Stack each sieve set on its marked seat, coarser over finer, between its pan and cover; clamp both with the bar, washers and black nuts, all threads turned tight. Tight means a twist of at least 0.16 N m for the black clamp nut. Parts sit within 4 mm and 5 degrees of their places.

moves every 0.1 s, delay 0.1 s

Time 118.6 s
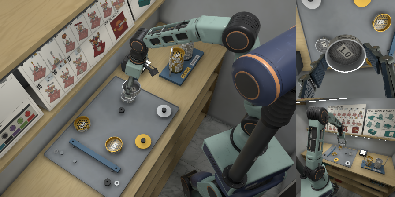C554 R485742447482598505467499405079e569637409

R531494545500513499500
R531494545500513500500
R531494545500514500500
R532494546501514499500
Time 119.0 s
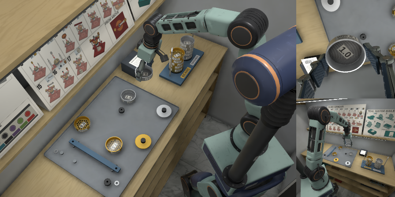C554 R498739466484598508449499414079e574636413

R531496546501513499500
R531496545500513500500
R531497545500513500500
R532498545501512500500
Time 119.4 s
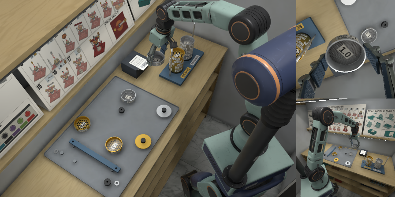C554 R512737487486598511433499426079e576637418

R532499546501512500500
R531499546501512500500
R531501546500512499500
R531502545500512499500
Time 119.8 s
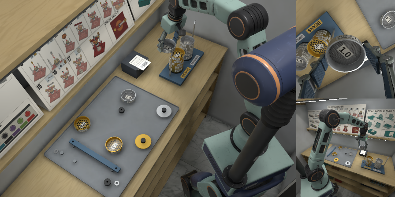C554 R525736507488598513420499440079e577641426

R531505545501511500500
R532507545501511500500
R531510545501511500500
R530513544501510500500
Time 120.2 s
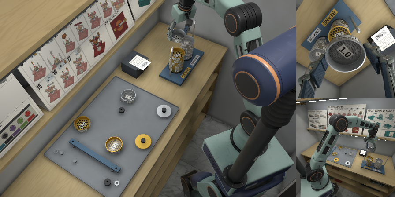C554 R539738527491599515411499454079e577648438

R528519541501509500500
R526523538501508500500
R521528531501507500500
R516530524501506500500
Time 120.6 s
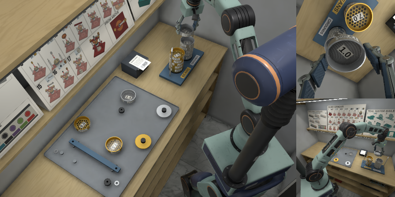C554 R551746545493599515406499467079e579660451

R510528515501504500500
R506525508501502500500
R502519503
R501514501
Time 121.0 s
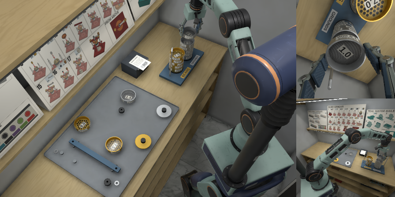C554 R556758553494598516404499473079e579669458

R500506500
R500502499
hold
hold
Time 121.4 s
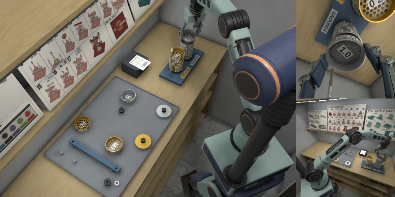C554 R556762553494598517404499474079e579670459

R498504501
R497508502
R497512502
R498511502501500500500
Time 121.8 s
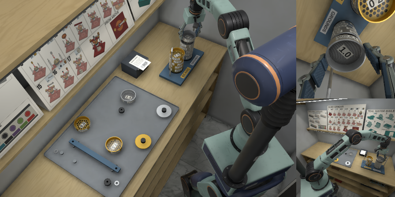C554 R556764553494598517404499473079e579671460

R499509501
R500507500
R500504500
R500502500500500500512
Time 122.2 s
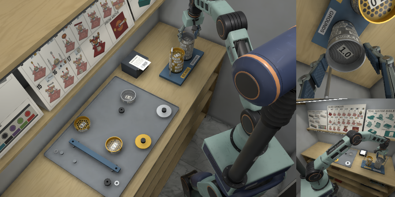C554 R555768554495598517404499474079e578673460

hold
hold
hold
hold
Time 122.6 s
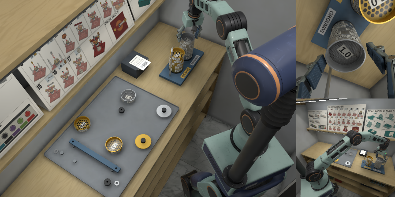C554 R555769554495598517404499474091e578673461

hold
R500493500
R501485498
R506480491
R512481482
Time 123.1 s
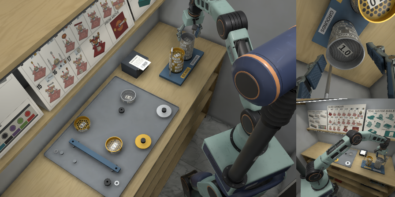C554 R555766554494598518404499473091e578672460

R519487471500498500500
R522494460499495500500
R513501452498493500500
R498505449498492500500
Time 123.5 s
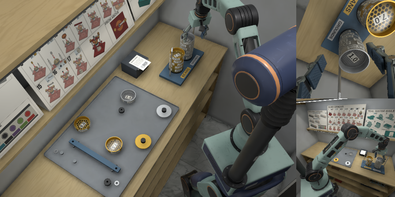C554 R562760541494598518405499470091e583658450

R483508449498491499500
R475509451498491499500
R471510453498490499500
R469510455497489499500
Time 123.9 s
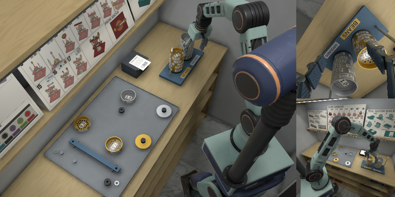C554 R558763520492599515409499458091e584647439

R468509457497489499500
R467510457498489499500
R466510457498489499500
R465510458498489499500
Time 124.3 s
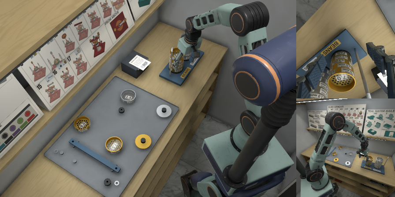C554 R544768500492599512417500444091e579643431

R464509460498488499500
R464510459498488499500
R464510459498488499500
R463510460499488499500
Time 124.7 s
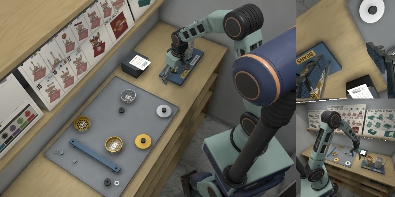C554 R528772482492599508429500430091e573642427

R463510461499488498500
R463510460498488498500
R463511460498488499500
R463511461499488499500
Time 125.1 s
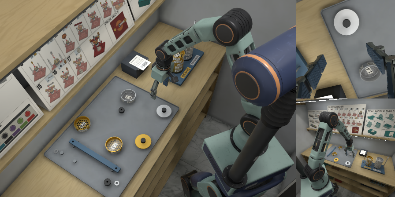C554 R512776464494600505443500418091e565644423

R463510461499488499500
R462510460499489499500
R463511461499489499500
R463511461499489499500
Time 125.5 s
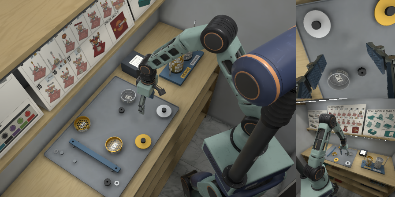C554 R496781446495600502458500409091e554648419

R463511461500490499500
R463511461500491499500
R464512461500491499500
R464512462500492499500
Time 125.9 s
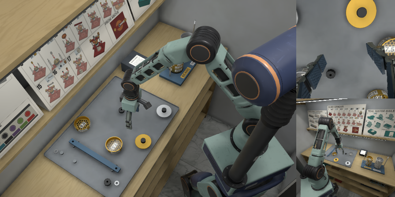C554 R480786429498600501472501404091e543655413

R467512465499493499500
R471511470499494500500
R476510476500496501500
R481508480500497500500
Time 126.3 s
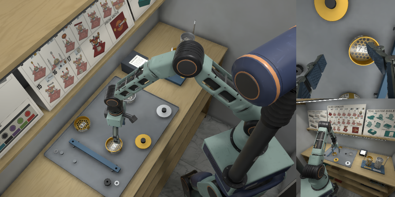C554 R466791414499600500483500401091e532664408

R487508485
R491507491
R496504496
hold
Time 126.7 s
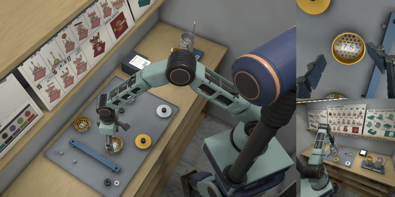C554 R460795407500600500486500401091e528669404

hold
R500500500
R500501500
R501506499
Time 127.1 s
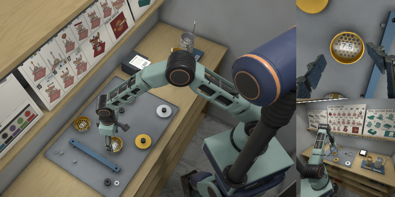C554 R459795406500600500486500401091e528670404

R501511498
R501515497
R500516498499500501500
R500513499
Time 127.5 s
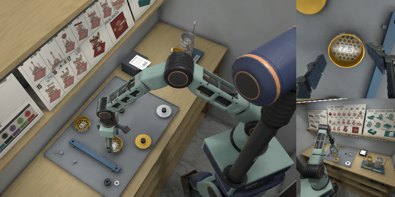C554 R460799406500600500486500401091e526672404

R501510500
R500505500
R500502500
hold
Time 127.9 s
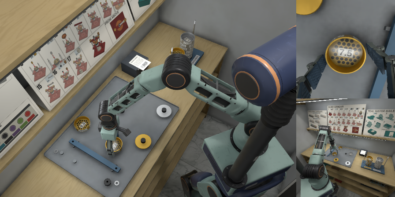C554 R460803405499600499486499401091e525674405

R500500500500500500481
hold
hold
hold
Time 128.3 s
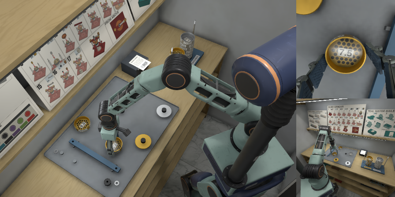C554 R460803405499600499486499401080e525674405

hold
R500500500500500500492
hold
hold
R500493500
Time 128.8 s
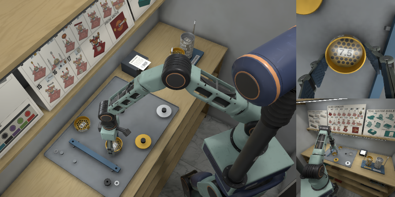C554 R460803405499600499486499401079e525674405

R502486502
R507480510500501500500
R513479519
R518475528500503499500
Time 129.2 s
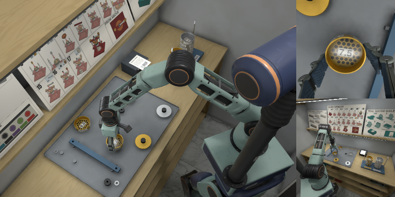C554 R462797408499600500485499401079e527670405

R522473533500505499500
R525472537500506500500
R526472539500507500500
R527472539500508499500e524479509
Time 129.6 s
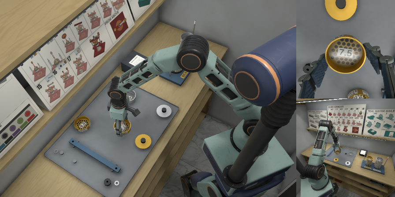C554 R472786423498600500478499403079e537660411

R527472539500509499500
R526472539500509499500
R527472540500509499500
R526473540500509500500
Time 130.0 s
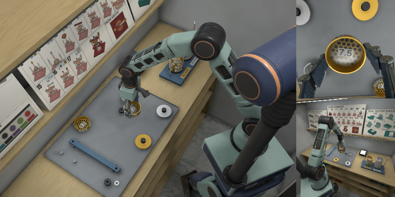C554 R483773441499600500465499406079e548652416

R526473540500510500500
R527473540500510499500
R527473541500510499500
R526474540500510500500
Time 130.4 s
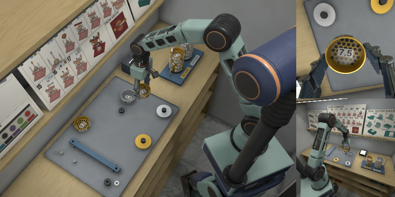C554 R495762458499600499452499413079e558646419

R526474539500511500500
R527474540500511500500
R527474540500510500500
R527475540500510499500
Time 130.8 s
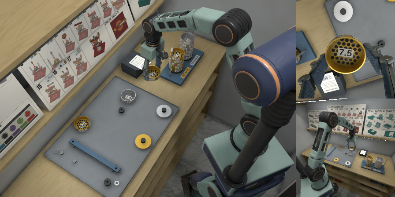C554 R506750476498600499438498421079e565644422

R527475541500511499500
R527476542500511500500
R528476542501510500500
R528477541501510500500
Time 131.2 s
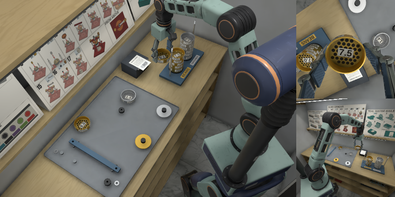C554 R518739494499600499426498432079e570644428

R527478541500510500500
R528480543500510500500
R528484544501509499500
R527500541501508499500
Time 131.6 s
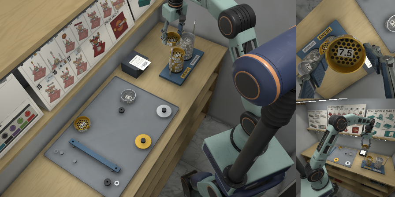C554 R530730513498600499417498444079e572648436

R523518537501508500500
R516535527500508500500
R510544516500507500500
R505546507501506500500
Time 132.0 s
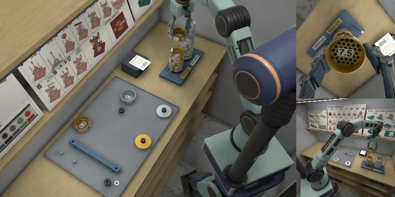C554 R539739527499600499411498455079e573658447

R502541503501505500500
R501534501501503500500
R500528500500502500500
R500520500
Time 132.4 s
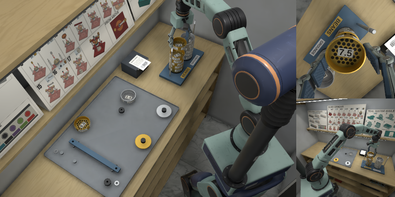C554 R540757529499600500408499460079e572662450

R500513500
R500507500
hold
hold
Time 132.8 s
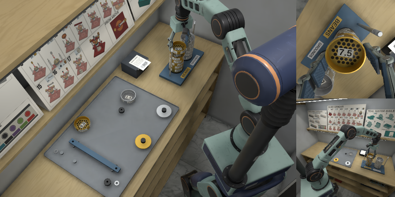C554 R540762529499600499408499461079e571664452

hold
R499504500501500500500
R499509501
R499513501
R499513501
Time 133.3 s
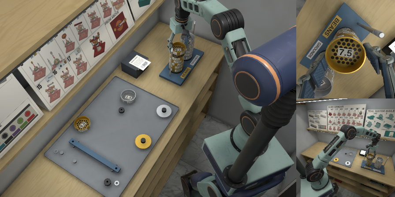C554 R540764529499600500408499461079e571665452

R499511501
R500508500501500500500
R500504500
R500501500500500500512
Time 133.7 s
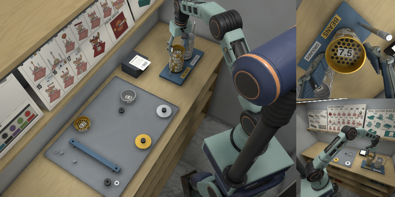C554 R540769529499600501408499461079e570667453

hold
hold
hold
hold
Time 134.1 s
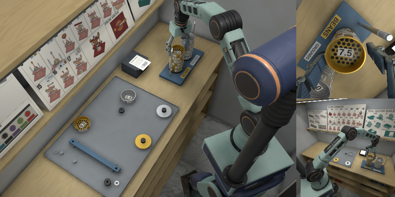C554 R540769529499600501408499461091e570667453

hold
R500493500
R500485500
R500475499
R499468499500499500500
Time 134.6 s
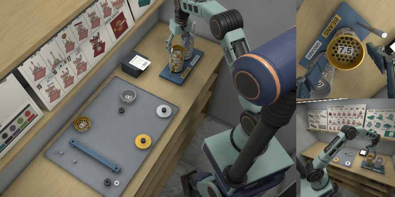C554 R540765529499600501408499461091e571666453

R496460497501498501500
R492456494502496501500
R484456487502495501500
R475462481502494501500
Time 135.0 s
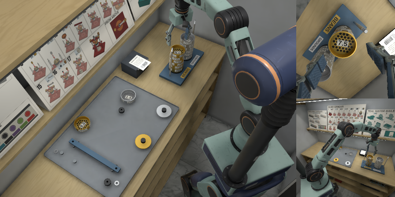C554 R537747527497600503410499457091e572659448

R467478475503493501500
R462494471503493501500
R459507469503493501500
R459516470503492502500
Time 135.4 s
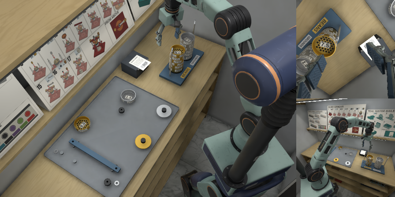C554 R522739515495600507415500448091e570651438

R462522471503491503500
R463526472503491503500
R464528473503492502500
R464530473503492502500
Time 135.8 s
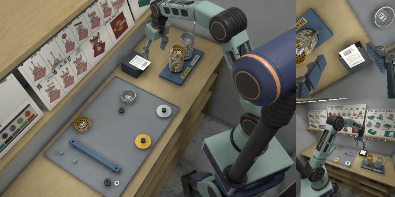C554 R506749503491599511422500438091e565649432

R465531474503492503500
R466532474503492503500
R468533475503492503500
R469535476502492503500
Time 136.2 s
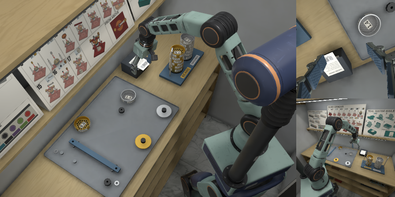C554 R490763491486598514430500429091e558652430

R471537478502493503500
R473538480502494503500
R478536484502495503500
R484534488501495502500
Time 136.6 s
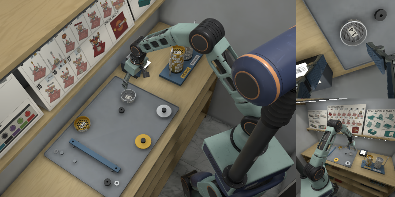C554 R478779482481597515438500422091e549659430

R490530492501497501500
R493525495501498501500
R497519497
R499514499
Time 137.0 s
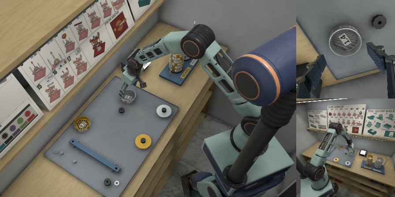C554 R474792478479596516441500419091e543666431

R500507500
hold
hold
R500506499
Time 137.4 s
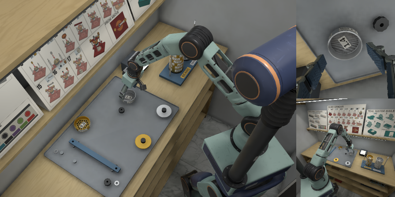C554 R474795478478596516441500419091e542668432

R500512499
R500516499
R500515499
R500513499
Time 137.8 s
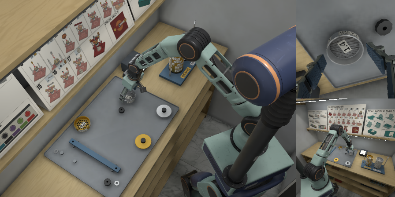C554 R474800478478596516441500419091e541670432

R500509500
R500505500
R500503500499500500500
R500501500
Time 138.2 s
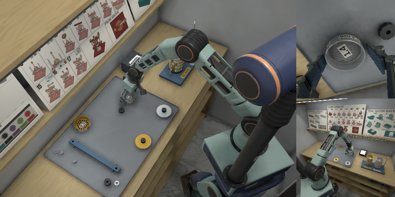C554 R474803478478596516441500419091e539673433

hold
hold
R500500500500500500481
hold
hold
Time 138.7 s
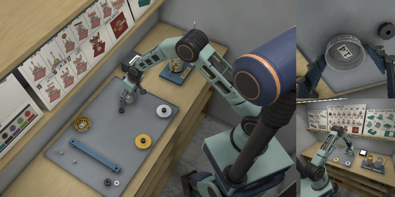C554 R474803478478596515441499419089e540673434

hold
hold
R500500500500500500492
hold
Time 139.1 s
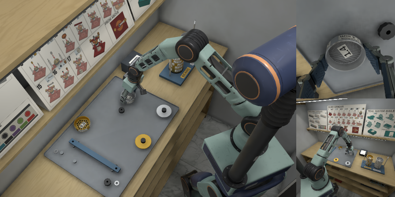C554 R474803478478596515441499419079e540673434

hold
R501493500
R502485501
R506477506500501500500
